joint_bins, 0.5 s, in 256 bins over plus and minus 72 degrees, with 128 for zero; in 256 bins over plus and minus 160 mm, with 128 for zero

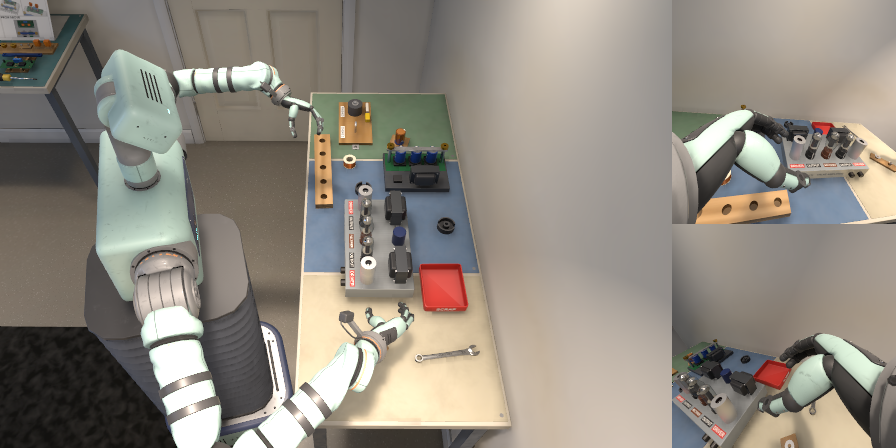R joints 4 75 -5 117 104 -37 54, 454 -280 283, 11 81 -57, 99 -13 1, 56, tips 12 5 105, 18 74 106, 3 73 105. L joints -6 69 8 113 127 -54 33, 409 314 272, -3 -82 -57, -100 4 0, 56, tips 13 -5 105, 18 -74 106, 4 -74 105. Torso joints 328. Base. Camera 222 -741 1262, 15 58 -80, 97 -25 0

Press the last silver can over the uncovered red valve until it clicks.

112 122 146 122 164 106 94 177 128 128 128 128 128 128 128 128 128 128 128 128 128 128 128 128 178 128 128 128 128 128 128 128 128 128 128 128 128 128
